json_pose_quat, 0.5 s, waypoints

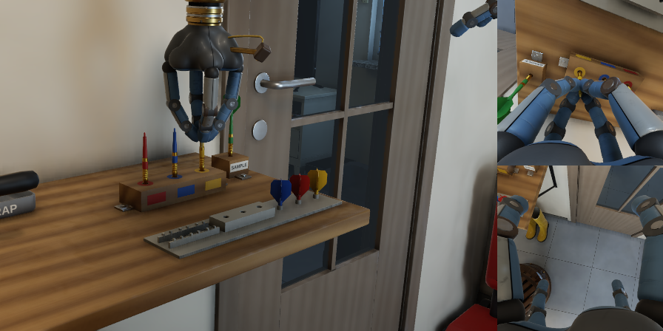R 591 -309 250, 56 31 -77, -5 -91 -41, 195, tips 0 -110 179, 109 0 179, 0 109 179, -109 0 179. L 761 178 104, 0 0 -100, -99 13 0, 0, tips 0 9 178, 9 0 179, -1 -10 178, -10 0 179. Base. Camera -262 566 363, 87 -41 -28, -41 -91 4
{"right": {"position": [0.591, -0.309, 0.250], "rotation": [0.191, -0.937, 0.085, -0.281], "gripper": 0.195, "thumb": [0.000, -0.110, 0.179], "index": [0.109, 0.000, 0.179], "middle": [0.000, 0.109, 0.179], "ring": [-0.109, 0.000, 0.179]}, "left": {"position": [0.761, 0.178, 0.104], "rotation": [0.001, 0.659, -0.752, 0.000], "gripper": 0.000, "thumb": [0.000, 0.009, 0.178], "index": [0.009, 0.000, 0.179], "middle": [-0.001, -0.010, 0.178], "ring": [-0.010, 0.000, 0.179]}, "base": [0.000, 0.000, 0.000]}

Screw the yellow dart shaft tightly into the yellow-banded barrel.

{"right": {"position": [0.591, -0.310, 0.250], "rotation": [0.190, -0.937, 0.085, -0.281]}, "left": {"position": [0.761, 0.178, 0.102], "rotation": [0.000, 0.212, -0.977, 0.001], "thumb": [0.000, -0.009, 0.165], "index": [-0.020, 0.000, 0.158], "middle": [0.000, 0.017, 0.159], "ring": [0.019, -0.001, 0.159]}}
